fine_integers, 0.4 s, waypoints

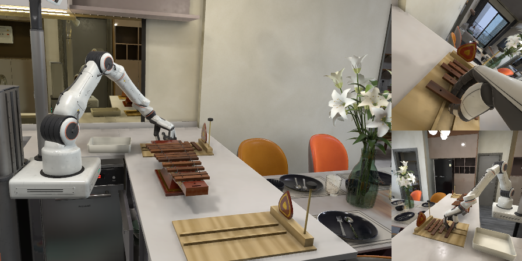R 492 552 33, 3 0 -100, 99 11 3, 22, tips 21 43 177, 34 87 179, 9 87 179, -14 57 94, -31 55 84. Base. Camera 444 -1320 589, 12 96 -24, 99 -11 5
49187,55204,3282,20750,23270,368,2249,2107,4335,17734,3407,8701,17854,876,8726,17869,-1399,5695,9353,-3053,5499,8405,0,0,0

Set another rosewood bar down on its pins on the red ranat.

49258,55202,3807,20955,23084,337,452,2408,6977,16800,3168,7369,17335,776,7640,17222,-1397,5701,8768,-2904,5679,7877,-1,-8,0
